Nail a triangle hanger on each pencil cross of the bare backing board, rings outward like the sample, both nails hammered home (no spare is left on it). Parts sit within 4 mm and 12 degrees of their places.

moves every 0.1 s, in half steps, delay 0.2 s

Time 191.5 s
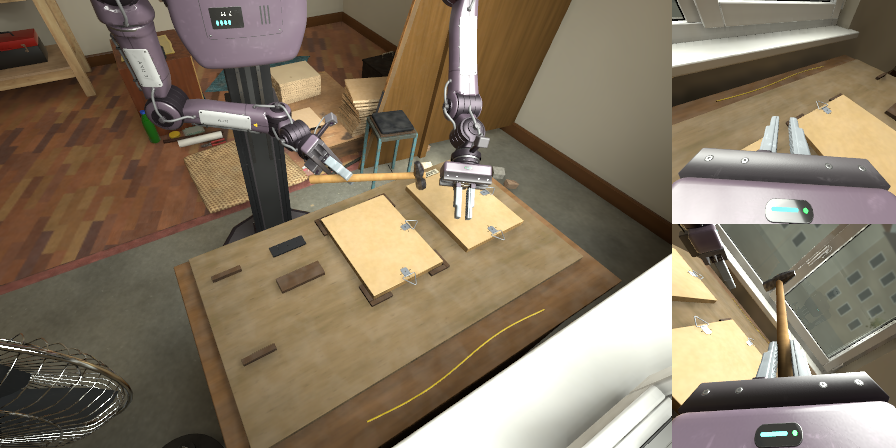C550 R512631394563503423454421459018e392619453 L581647382488545412401500514014e579555490

R425516441540514475500 L489468538522496498500
R425516441540514475500 L487456550528494498500
R427514441538512475500 L485452560532496497500
R427514441538512475500 L483452560534496497500
R425516441540512475500 L483452558534494497500
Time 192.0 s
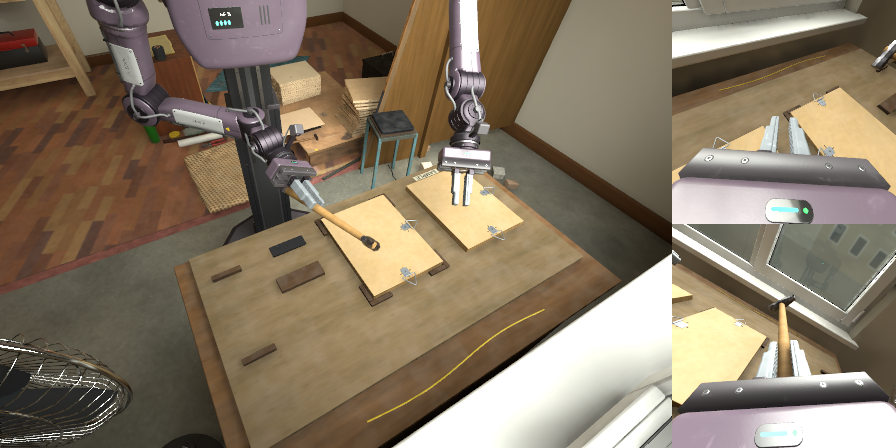C550 R492636377557522420434454441017e379617453 L579639391492561421401499510014e576543503

R427516441538512475500 L483454556532496497500e479478542
R429514441538512475500 L487464546526496498500e483492532
R429514443538512475500 L491474532516498498500e490494518
R429514443538514475500 L496488516510500500500
R429514443540514475500 L498494504
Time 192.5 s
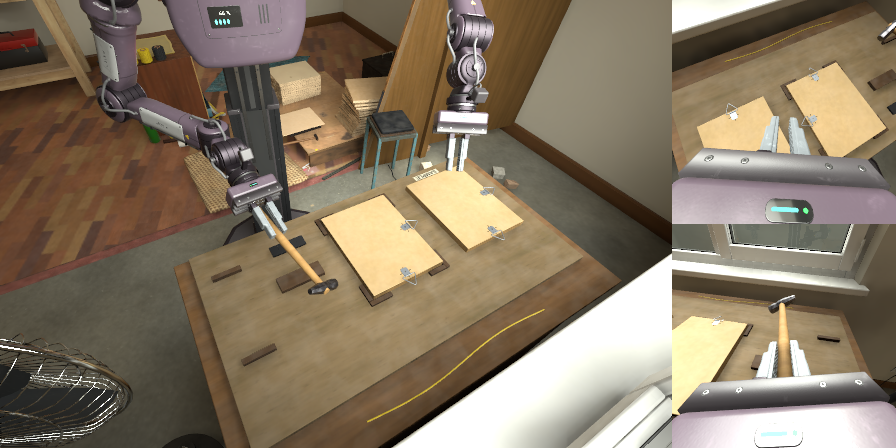C550 R473641360555540427422495438017e367613449 L576628405497580441400500506014e571537514

R431516445538512475500 L498500500500500500500
R435518449534512477500
R451532463526510482500
R468546477518506486500
R486560492
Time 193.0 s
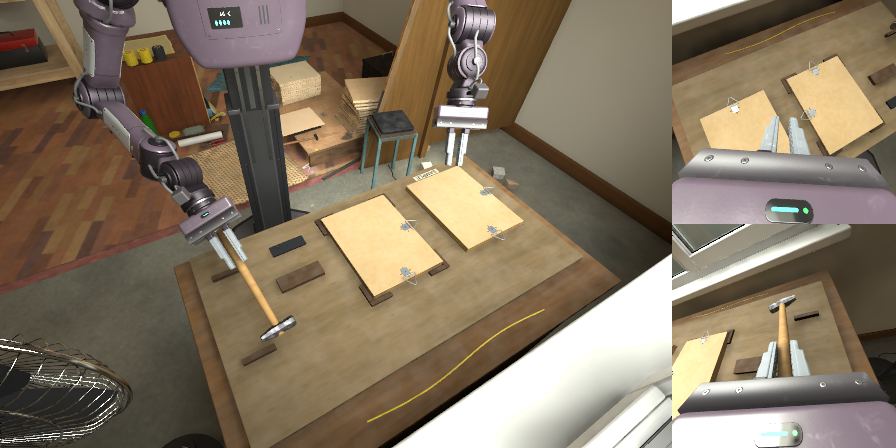C550 R455647345557553437418532453017e360610443 L576627406497582443400500506014e571537514

R496562498
R500554502 L498498502
R496546502
R496534500
R496524500
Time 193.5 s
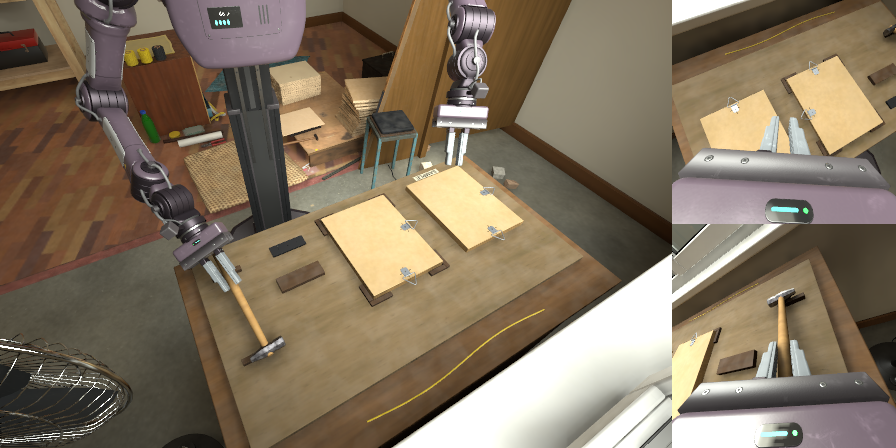C550 R452663343559553439419539455018e364612443 L576627407497582443400500506014e571537514

R496516502
R498510502
R496506502502502502500
R496502500504500504511
R496502500504500502500
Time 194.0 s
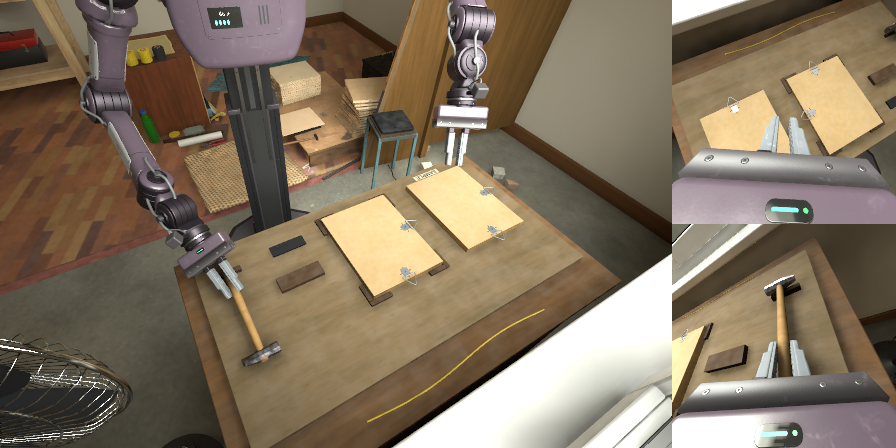C550 R452667343559553439419538455017e365612443 L576627407497582443400500506014e571537514

hold
hold
hold
R500498502
hold
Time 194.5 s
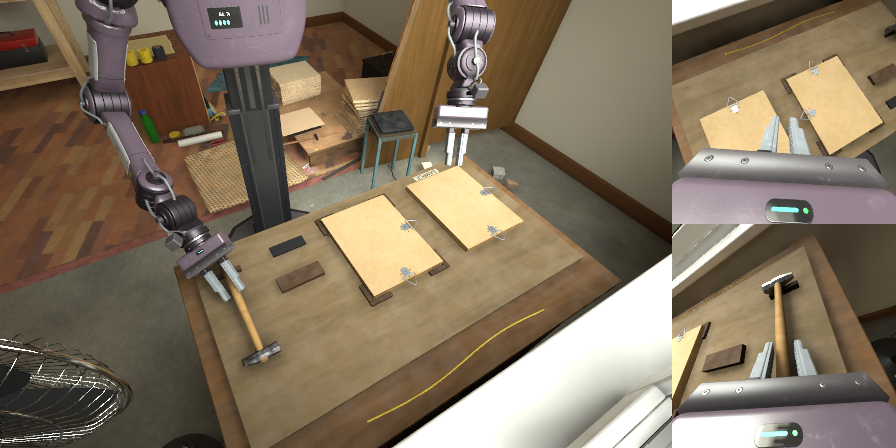C550 R452667342558555440419538456028e365612442 L576627406497582443400500506014e571537514

hold
hold
R494490500
R492480498
R486468498
